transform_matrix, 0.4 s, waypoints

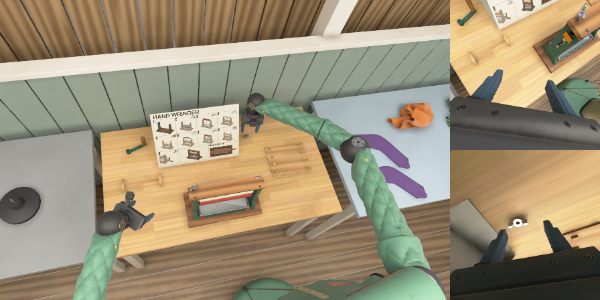R 966 -55 58, -17 4 -98, -25 -97 0, 66. L 602 542 275, 38 -42 -83, -74 -67 0, 78. Base. Camera 222 437 1462, 42 -21 -89, -27 -96 10
right matrix: 0.953 -0.250 -0.172 0.966 -0.246 -0.968 0.043 -0.055 -0.177 0.001 -0.984 0.058; gripper: 0.066
left matrix: 0.552 -0.742 0.381 0.602 -0.614 -0.671 -0.417 0.542 0.565 -0.004 -0.825 0.275; gripper: 0.078
base: 0.000 0.000 0.000

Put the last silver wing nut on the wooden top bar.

right matrix: 0.948 -0.272 -0.166 0.960 -0.267 -0.962 0.051 -0.038 -0.174 -0.004 -0.985 0.017
left matrix: 0.552 -0.742 0.381 0.602 -0.614 -0.671 -0.417 0.542 0.565 -0.004 -0.825 0.274
